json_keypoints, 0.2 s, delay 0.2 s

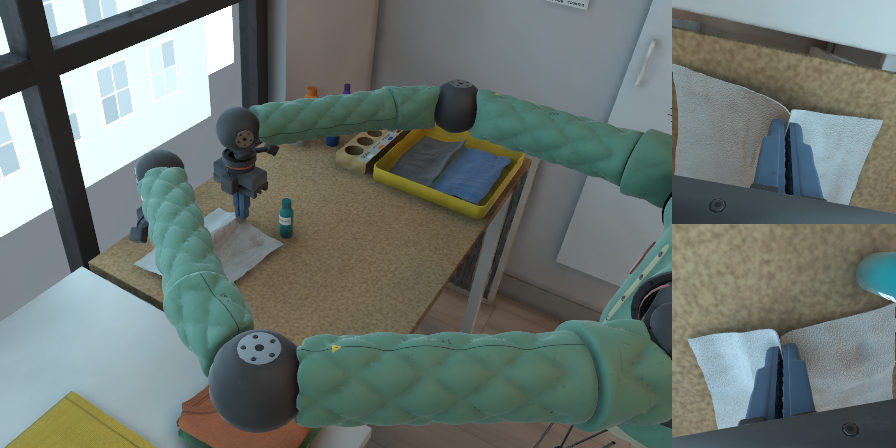R 926 95 828, 0 -1 -100, -100 3 0, 2. L 933 305 829, 0 0 -100, 100 -3 0, 2. Base. Camera 225 941 1661, 38 -69 -62, -85 -52 6
{"right": {"points": [926.2, 96.2, 947.9, 937.4, 95.0, 828.0, 915.1, 95.7, 827.9]}, "left": {"points": [933.0, 305.1, 949.0, 944.6, 305.0, 829.0, 922.3, 305.8, 828.9]}, "base": [0.0, 0.0, 0.000]}

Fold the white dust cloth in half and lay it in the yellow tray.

{"right": {"points": [927.3, 96.5, 992.2, 937.3, 95.2, 872.2, 917.3, 95.9, 872.2]}, "left": {"points": [934.2, 305.0, 992.8, 944.3, 305.0, 872.8, 924.4, 305.7, 872.7]}}
